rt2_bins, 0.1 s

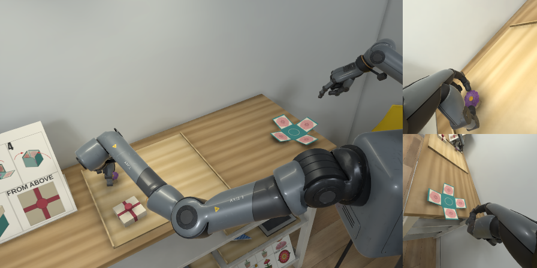R 645 -92 128, 17 -4 -98, 27 96 1, 0, tips 35 77 94, 30 110 120, 6 40 65, -13 38 59. L 420 760 29, 0 0 -100, -98 -18 0, 20, tips 17 -21 108, 26 -71 109, 6 -44 67, -13 -41 60. Camera -397 480 833, 78 -3 -63, -8 -100 -5

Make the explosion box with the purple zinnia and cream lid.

0 128 128 128 128 128 128 255 128 128 128 128 128 128 128 128 128 128 128 128 128 126 131 128 128 128 241 128 128 128 128 128 128 128 128 128 128 128 128
